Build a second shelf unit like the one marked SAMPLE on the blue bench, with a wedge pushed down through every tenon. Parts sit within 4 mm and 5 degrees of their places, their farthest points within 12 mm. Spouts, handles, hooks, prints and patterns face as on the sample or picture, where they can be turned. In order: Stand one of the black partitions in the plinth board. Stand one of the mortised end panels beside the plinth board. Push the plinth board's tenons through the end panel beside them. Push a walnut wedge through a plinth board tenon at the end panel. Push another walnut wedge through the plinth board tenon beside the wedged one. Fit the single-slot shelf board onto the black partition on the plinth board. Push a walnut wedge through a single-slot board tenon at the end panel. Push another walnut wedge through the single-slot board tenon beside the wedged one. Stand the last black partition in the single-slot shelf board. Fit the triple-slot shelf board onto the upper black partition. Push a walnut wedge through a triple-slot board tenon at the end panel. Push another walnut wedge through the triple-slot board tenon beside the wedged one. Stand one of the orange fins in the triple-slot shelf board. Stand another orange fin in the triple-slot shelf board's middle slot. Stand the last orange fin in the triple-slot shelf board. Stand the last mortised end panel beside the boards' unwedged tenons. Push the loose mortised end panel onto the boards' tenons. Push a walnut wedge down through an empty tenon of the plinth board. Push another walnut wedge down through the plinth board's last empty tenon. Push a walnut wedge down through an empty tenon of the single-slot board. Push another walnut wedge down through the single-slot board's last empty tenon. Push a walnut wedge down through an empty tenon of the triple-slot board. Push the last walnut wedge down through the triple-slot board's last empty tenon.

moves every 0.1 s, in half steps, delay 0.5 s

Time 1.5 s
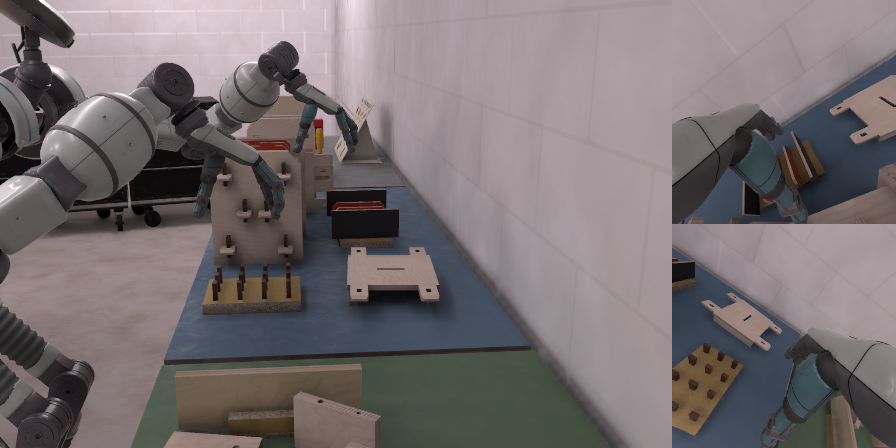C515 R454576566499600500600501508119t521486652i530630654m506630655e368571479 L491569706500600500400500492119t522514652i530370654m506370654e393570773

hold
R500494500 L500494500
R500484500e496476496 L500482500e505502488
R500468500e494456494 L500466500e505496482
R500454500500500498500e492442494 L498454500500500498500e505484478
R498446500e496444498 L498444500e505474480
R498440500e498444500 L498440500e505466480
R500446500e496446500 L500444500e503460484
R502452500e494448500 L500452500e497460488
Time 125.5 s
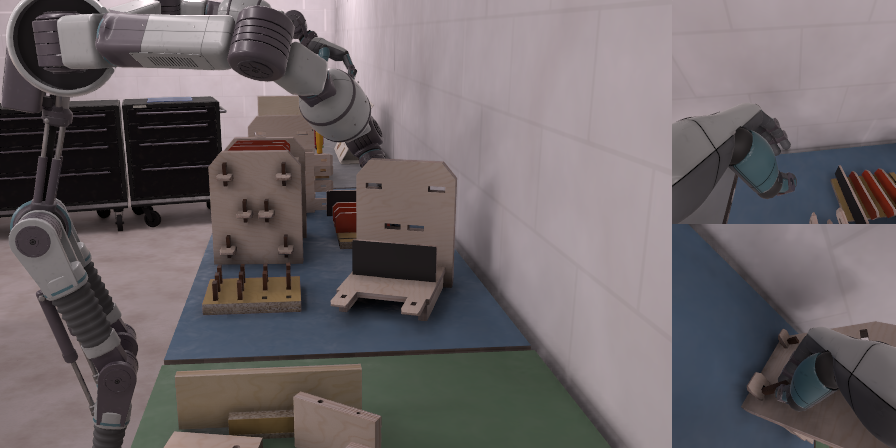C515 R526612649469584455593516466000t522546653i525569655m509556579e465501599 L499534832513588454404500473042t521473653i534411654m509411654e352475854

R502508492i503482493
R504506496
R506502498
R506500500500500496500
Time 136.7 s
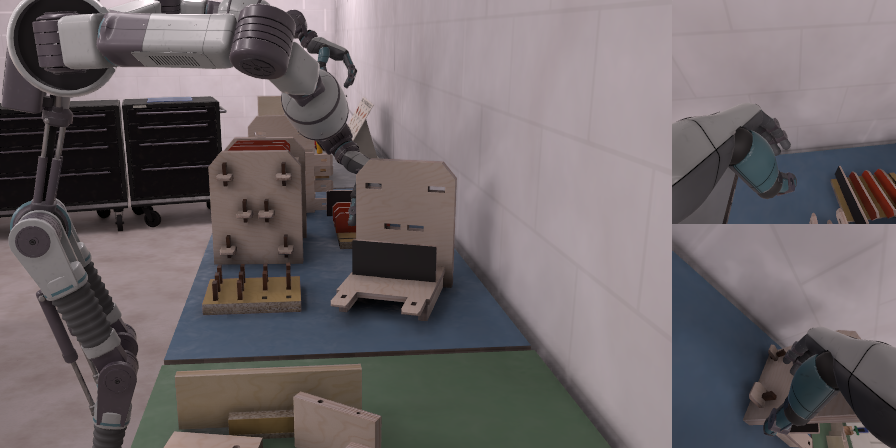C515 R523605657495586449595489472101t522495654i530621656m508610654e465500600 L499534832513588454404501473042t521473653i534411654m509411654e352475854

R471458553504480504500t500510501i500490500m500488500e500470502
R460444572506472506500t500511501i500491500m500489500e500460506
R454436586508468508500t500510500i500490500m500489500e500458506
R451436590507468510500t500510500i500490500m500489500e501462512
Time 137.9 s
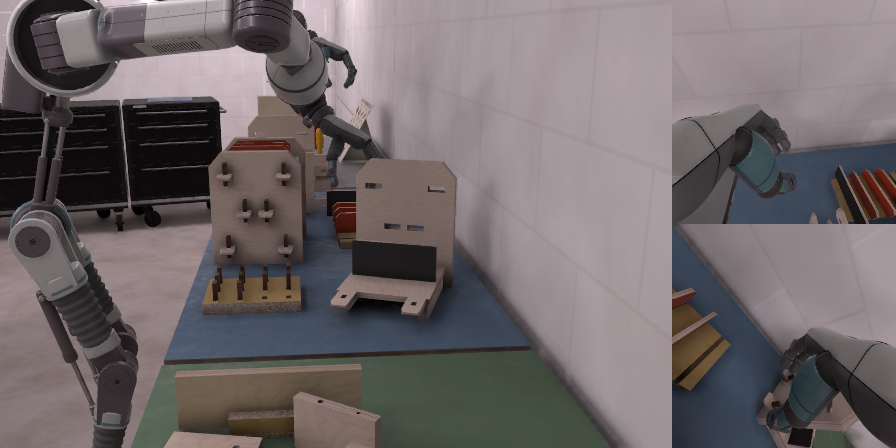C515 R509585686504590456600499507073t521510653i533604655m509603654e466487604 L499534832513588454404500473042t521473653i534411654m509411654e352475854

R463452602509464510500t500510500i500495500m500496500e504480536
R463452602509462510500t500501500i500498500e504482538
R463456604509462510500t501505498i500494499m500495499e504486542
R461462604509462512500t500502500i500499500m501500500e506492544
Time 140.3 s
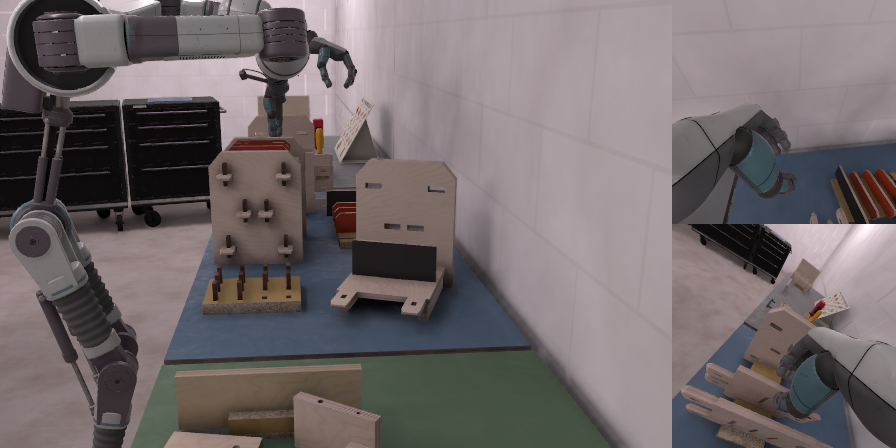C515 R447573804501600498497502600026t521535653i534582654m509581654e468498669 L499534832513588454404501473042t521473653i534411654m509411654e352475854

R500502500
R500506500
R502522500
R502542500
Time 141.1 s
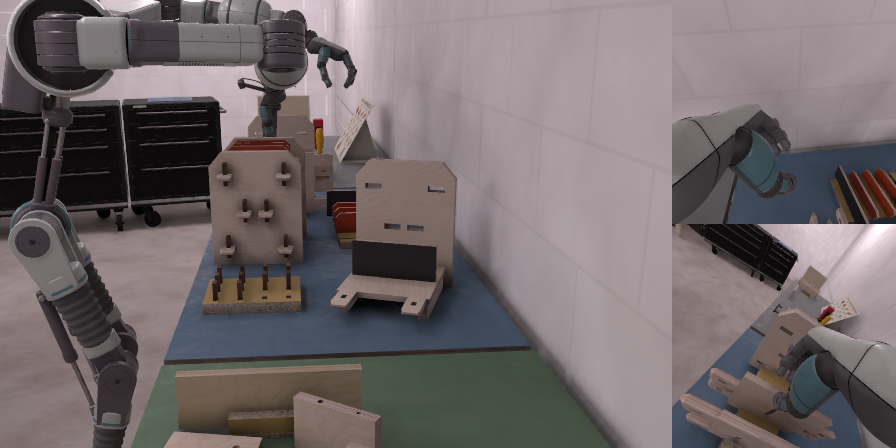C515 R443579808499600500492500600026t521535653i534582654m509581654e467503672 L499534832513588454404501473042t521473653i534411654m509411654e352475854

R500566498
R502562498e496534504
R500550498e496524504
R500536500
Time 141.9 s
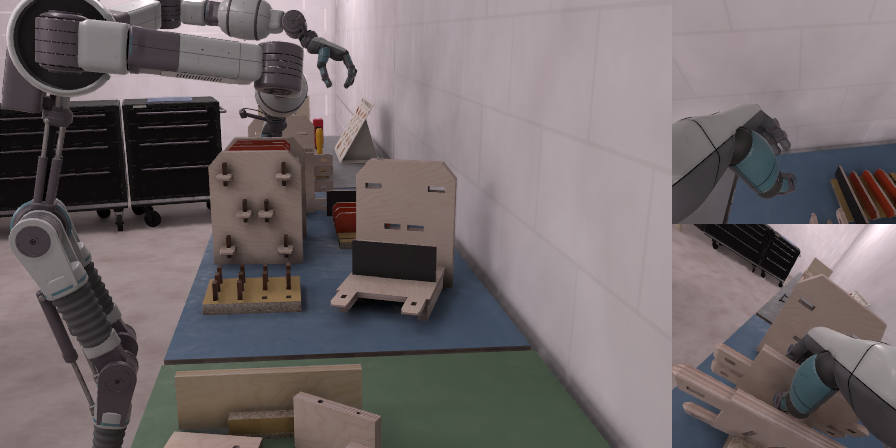C515 R444602807499600499492501600026t521535653i534582654m509581654e466517674 L499534832513588454404501473042t521473653i534411654m509411654e352475854

Rt500504500i500496500m500496500
hold
Rt500504500i500496500m500495500
Rt500504500i500496500m500495500
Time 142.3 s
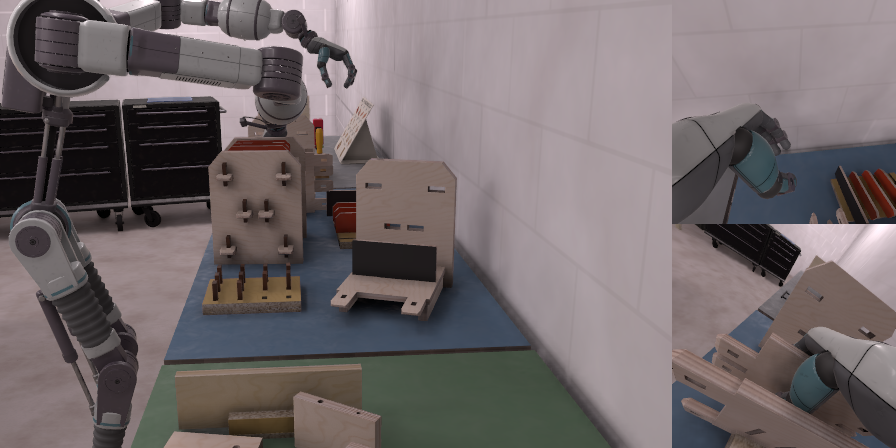C515 R444607807499600499492500600026t521535653i534582654m509581654e465519674 L499534832513588454404501473042t521473653i534411654m509411654e352475854

Ri500496500m500495500
Rt500504500i500495500m500495500
Rt500504500i500495500m500501500
Rt500499500i500495500m500502500
Rt500501500i500499500m500499500
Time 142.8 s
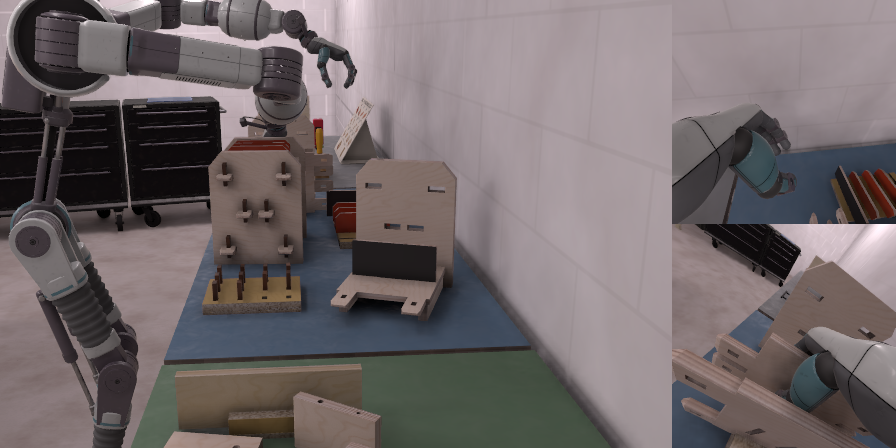C515 R444607807499600500492500600018t522538653i534578654m509577654e465519674 L499534832513588454404500473042t521473653i534411654m509411654e352475854

Rt501509497i499496498m500494498
Rt502519494i498493497m499490496
Rt502524492i498489496m499489495
Rt502522492
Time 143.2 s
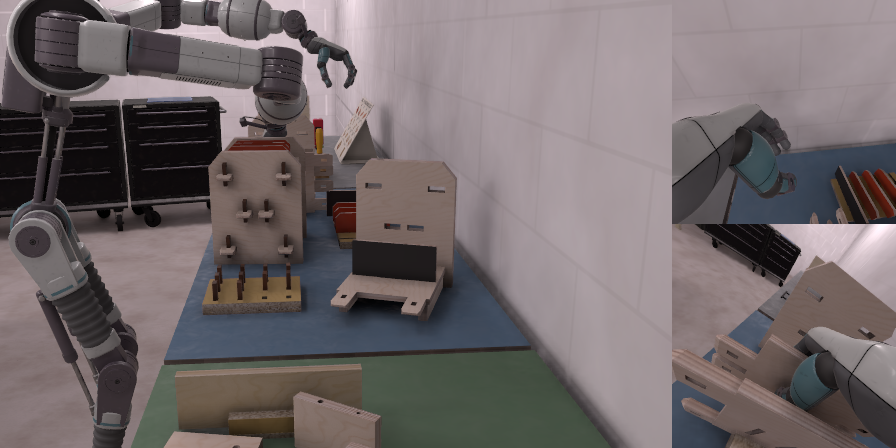C515 R444607807499600500492500600010t522542653i534572655m509573655e465519674 L499534832513588454404501473042t521473653i534411654m509411654e352475854

hold
Ri498489496
hold
hold
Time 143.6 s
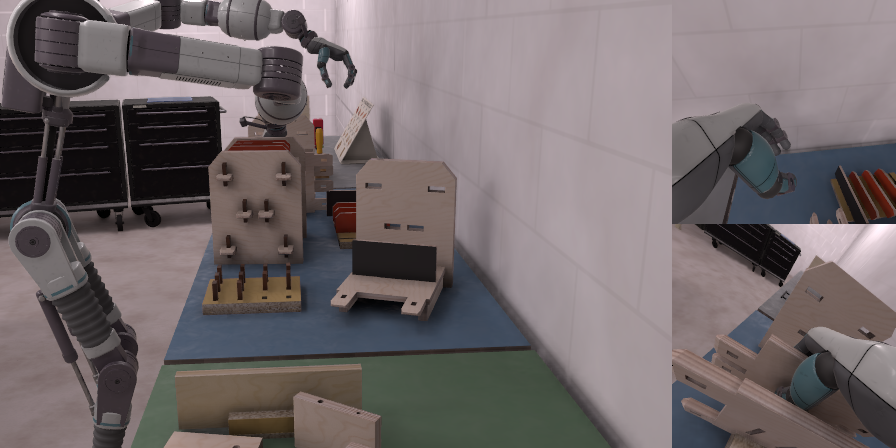C515 R444607807499600500492500600007t522544653i533571654m509572654e465519674 L499534832513588454404500473042t521473653i534411654m509411654e352475854

hold
hold
R500498500
R500496500
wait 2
R500476500
R500454500
R500434502e506460494
R498428500e506454496
R498420500e508452494
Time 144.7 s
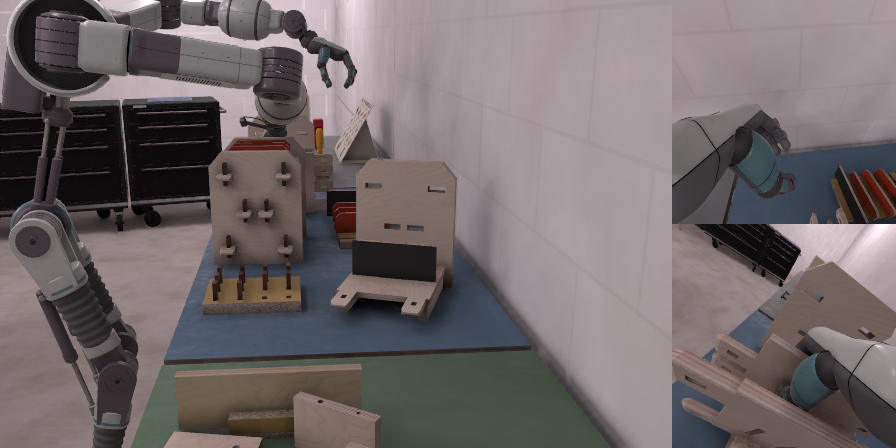C515 R444607807499600500492500600007t522544653i534571655m509572654e465519674 L499534832513588454404500473042t521473653i534411654m509411654e352475854

R500412500e506450492
R500404498e506444492
R500388500e504436492
R498386500e502436494
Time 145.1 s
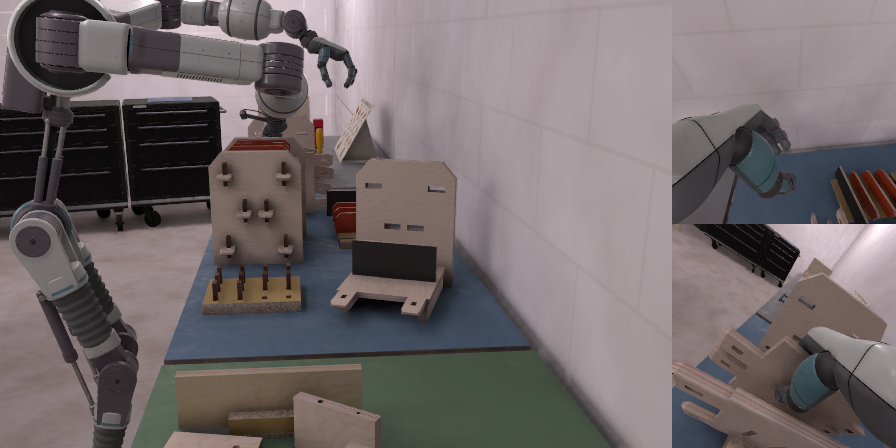C515 R444600807499600500492500600007t522544653i534571654m509572654e466515673 L499534832513588454404501473042t521473653i534411654m509411654e352475854

R498386500e500436494
R500386500e498436494
R500386500e498440496
R500386500e496442498
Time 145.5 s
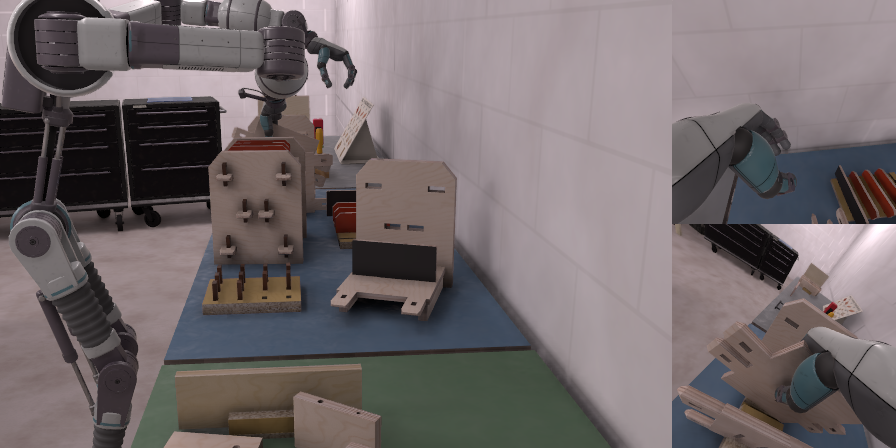C515 R444583807499600500492500600007t521544653i534571654m509572655e467505672 L499534832513588454404501473042t521473653i534411654m509411654e352475854

R500390500e494442498
R502402500e494448498
R500418500e494460500
R498444500e496472500
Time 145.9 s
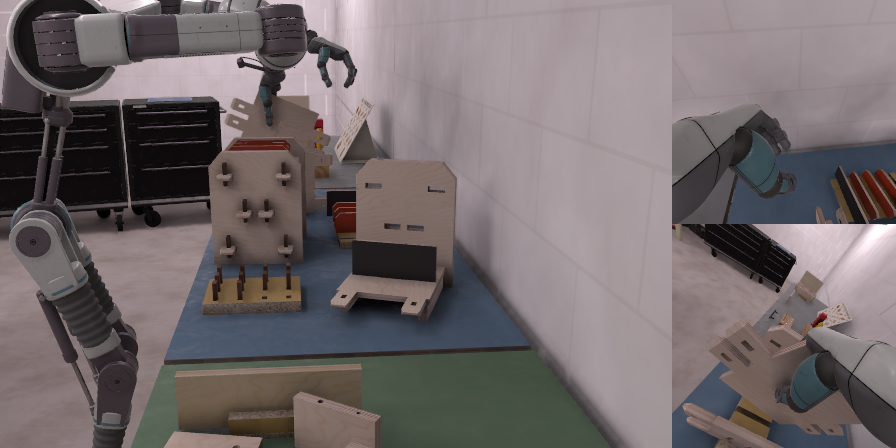C515 R444560807499600500492500600007t521544653i534571654m509572655e467493670 L499534832513588454404501473042t521473653i534411654m509411654e352474854

R500460500e496478500
R500482500e498490500
Re500496500
hold
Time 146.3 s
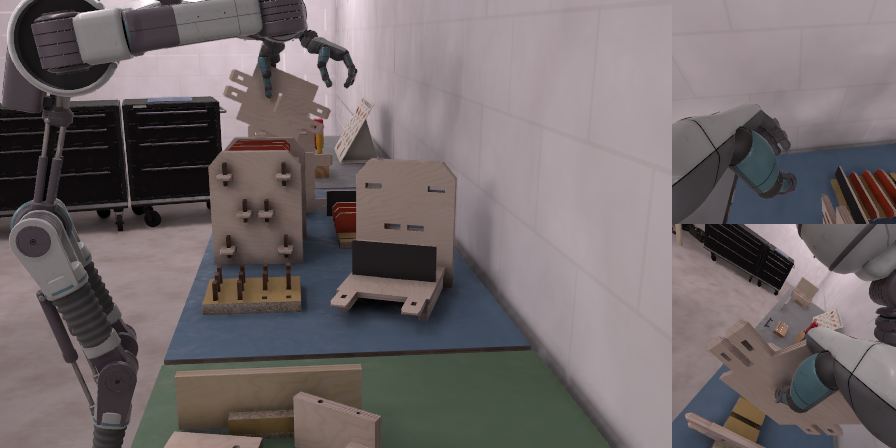C515 R444538808499600500492500600007t521544653i534571654m509572655e467482670 L499534832513588454404501473042t521473653i534411654m509411654e352475854

hold
hold
B500501499
Rm499488494 B500505494
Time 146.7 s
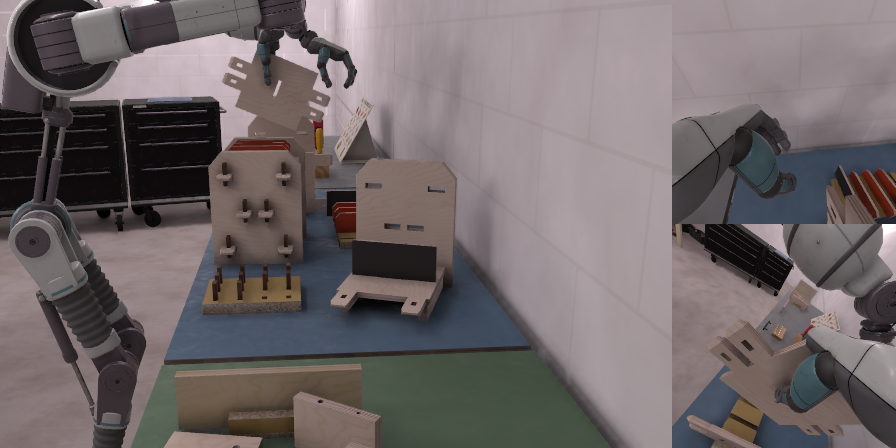C515 R444530807499600500492500600007t521544653i534571654m509572655e466478670 L499535832513588454404500473042t521473653i534411654m509411654e353475854

B500511487
R500498502500500498500 B500517480
B500522474
B500527469
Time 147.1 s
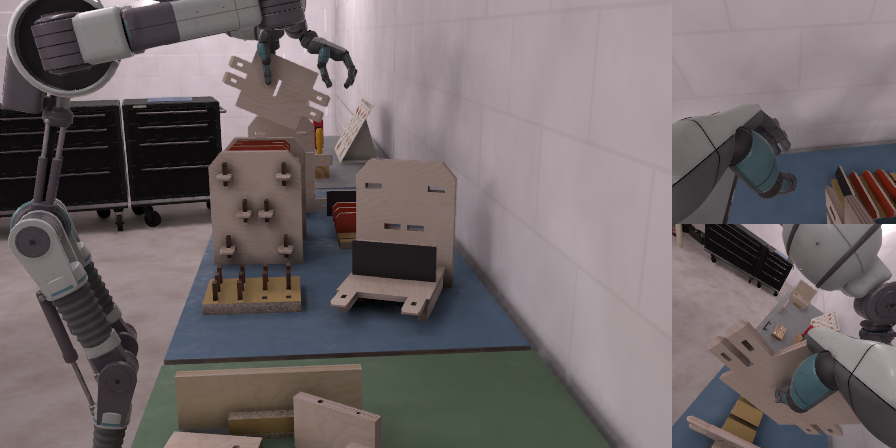C515 R444530808499600500492500600007t521544653i534571654m509572655e466478670 L499534832513588454404501473042t521473653i534411654m509411654e352475854

B501531464
B501535459
B501537456
R502498500 B501538454
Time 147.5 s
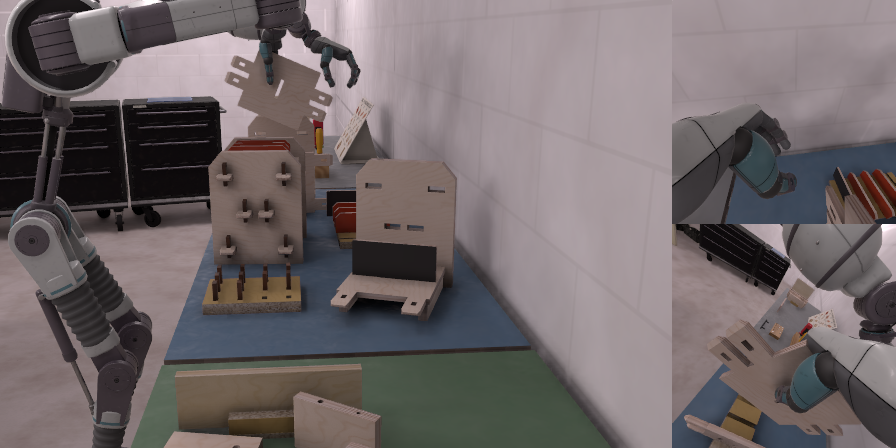C515 R446530807499600500495500600007t521544653i534571654m509572654e464478669 L503534830512588454403501476042t521473653i534411654m509411654e357475857

B501539454
B501539455
B501537456
B501535458
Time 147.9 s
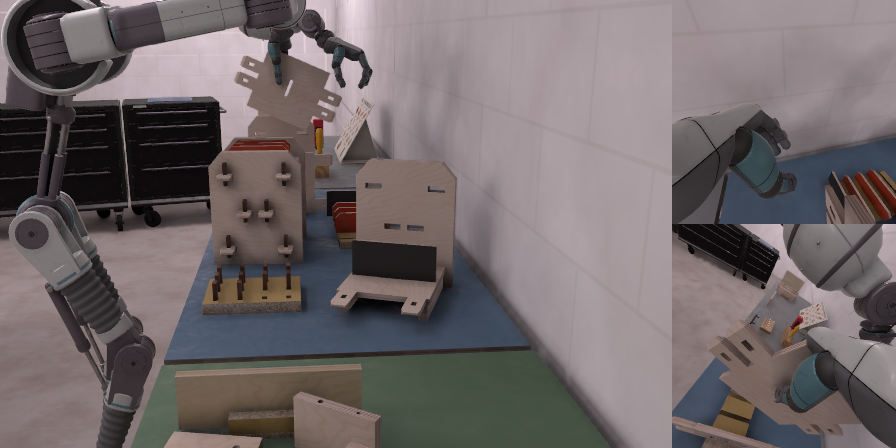C515 R454530807500600500505500600007t521544653i534571654m509572654e459478668 L512534824507588453401501486042t521473653i534411654m509411654e370475865

B501532462
B501529467
B500524472
B500518478
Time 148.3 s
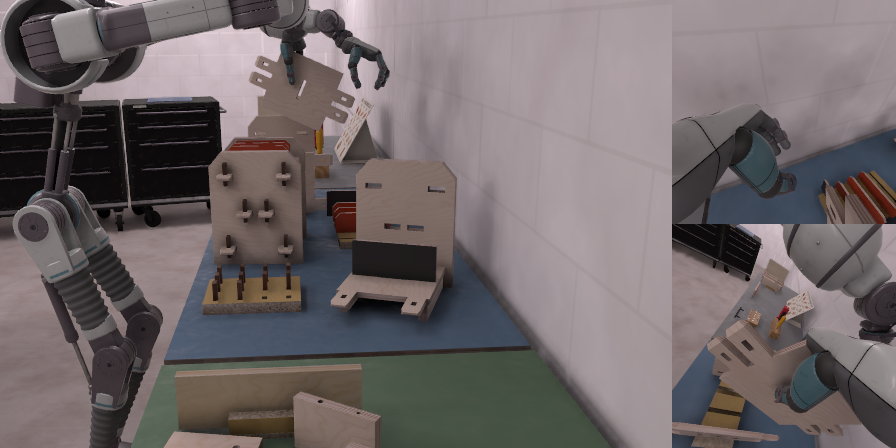C515 R465530806499600500518500598007t521544653i534571654m509572654e451478667 L525534815501588453400500499042t521473653i534411654m509411654e389475874

B500513484
B500507492
hold
hold
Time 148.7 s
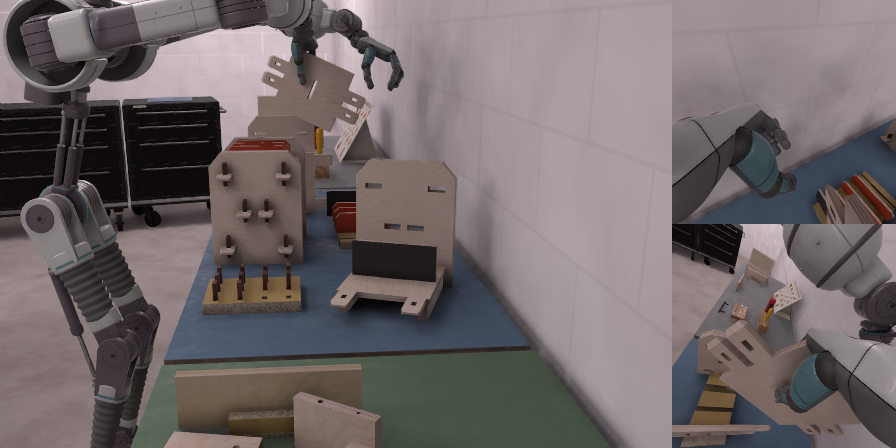C515 R474530803499600500529500596007t521544653i534571654m509572654e445478666 L534534806496588453400500510042t521473653i534411654m509411654e405475879

hold
hold
hold
hold
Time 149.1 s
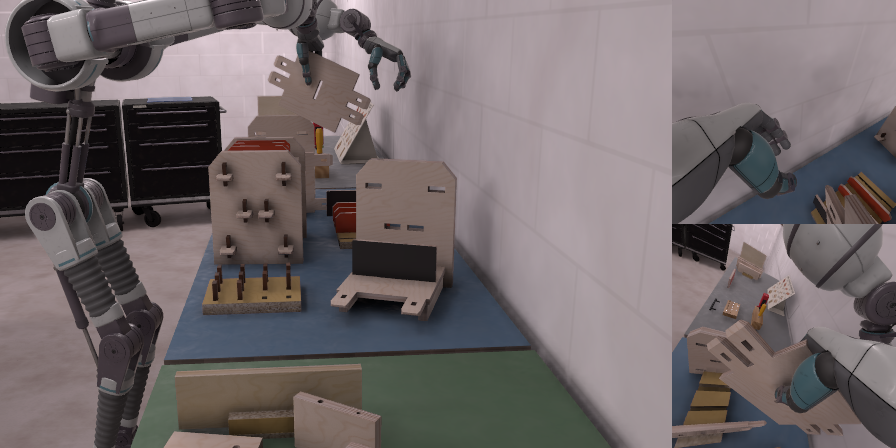C515 R478530802499600500533500594007t521544653i534571654m509572654e442478667 L538534802493588453401500515042t521473653i534411654m509411654e413475881

R503486478494496496500t503520493
R509474450486490493500
R514464419481484489500
R517464403477482487500e482466455
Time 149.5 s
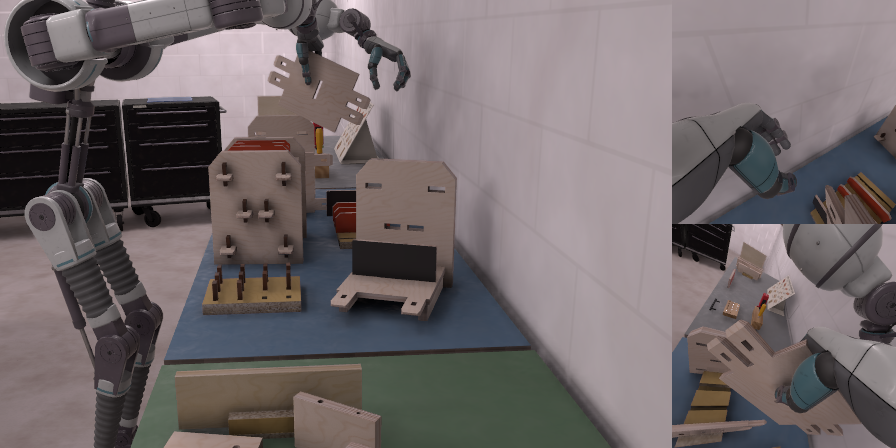C515 R477530801499600500533500594007t521544653i534571654m509572654e442478667 L538534801494588453401501515042t521473653i534411654m509411654e413475881

R520468391477480487500e479462445
R520472389475480489500e479466445
R520482387475482489500e479478443
R520486389477484489500e477480443
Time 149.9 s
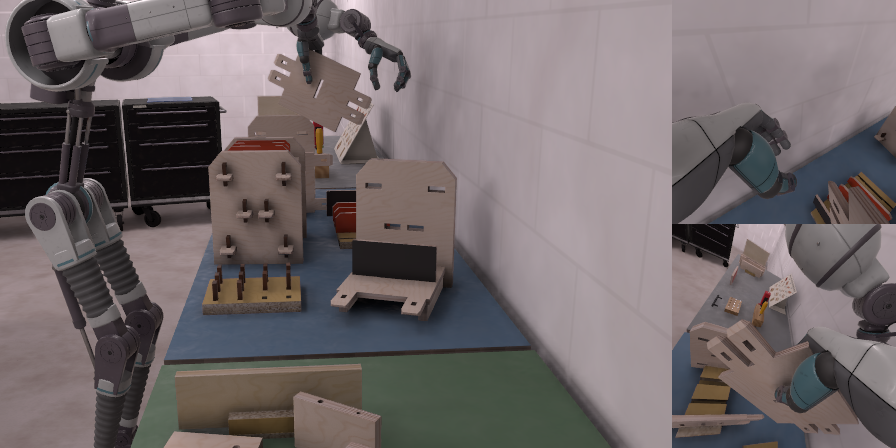C515 R478528797502600496530503595007t522544653i534571654m510572654e441476664 L538535802493588453401500515042t521473653i534411654m509411654e413475881

R520488387479484489500e473480439
R518494385478484491500e473486439
R516498383478484491500e471492436
R518500385479486489500e469492438
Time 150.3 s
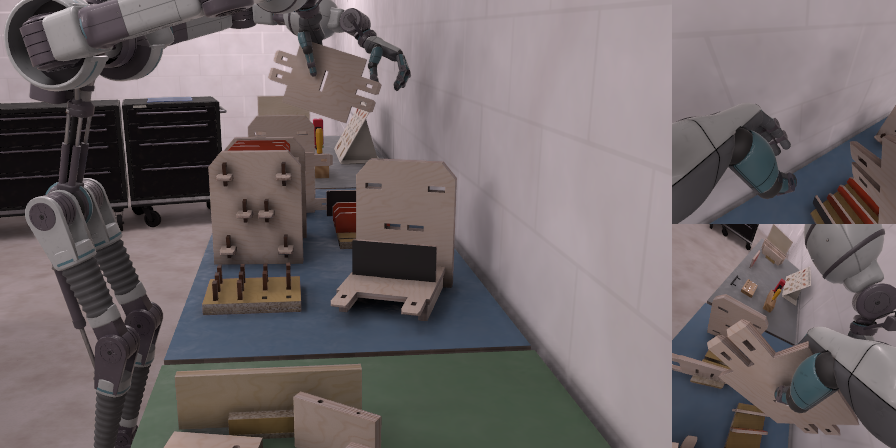C515 R482523776512598482518516597007t522544653i534571654m510572654e437470654 L538534801494588453401500515042t521473653i534411654m509411654e413475881

R520504385481486489500e467496436
R518508387482486491500e467500438
R518510385482488491500e463502436
R518512385482488491500e463504438
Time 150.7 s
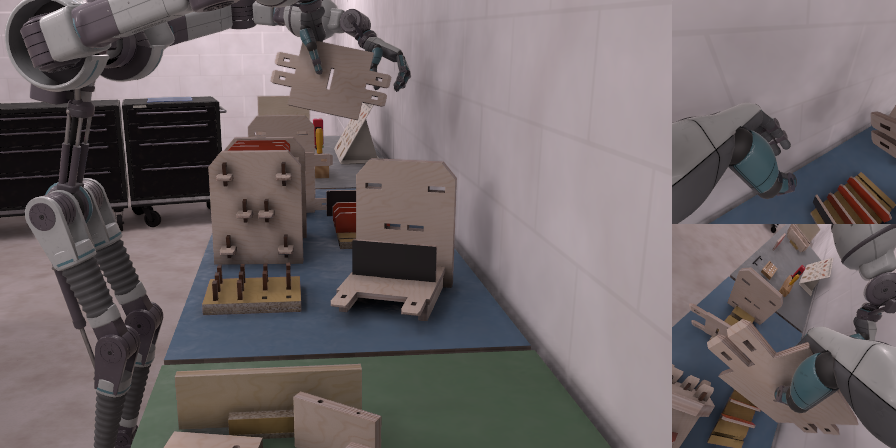C515 R487521752521593470508529595007t522544653i534571654m510572654e432468641 L538535802493588453401500515042t521473653i534411654m509411654e413475881

R518514385482488491500e461508438
R516516387482488493500e461510440
R516516387484488491500e457508442
R518520387484488491500e457510444
